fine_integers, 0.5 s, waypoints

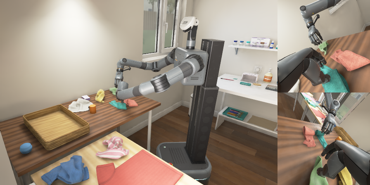R 584 -282 841, 0 1 -100, 22 98 1, 40, tips 17 18 124, 26 76 124, 6 75 125, -15 75 121. L 564 -34 811, 6 -25 -97, -21 94 -26, 36, tips 17 -21 124, 26 -73 125, 6 -73 125, -15 -74 121. Base. Camera 510 1284 1378, -6 -93 -36, -100 6 2
58411,-28218,84069,-3460,-31181,-155,4027,1674,1843,12362,2615,7553,12447,560,7488,12457,-1514,7543,12088,56424,-3367,81120,-3430,30645,-4049,3625,1683,-2062,12379,2592,-7329,12503,560,-7345,12477,-1496,-7363,12144,0,0,0

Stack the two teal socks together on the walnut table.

58372,-28167,84124,-3657,-31194,-137,4026,1682,1816,12362,2606,7564,12445,560,7481,12461,-1488,7555,12083,55485,1096,81920,-3412,30230,-5953,4596,1681,-1501,12379,2594,-7755,12504,560,-7771,12478,-1502,-7827,12145,-4,0,-4
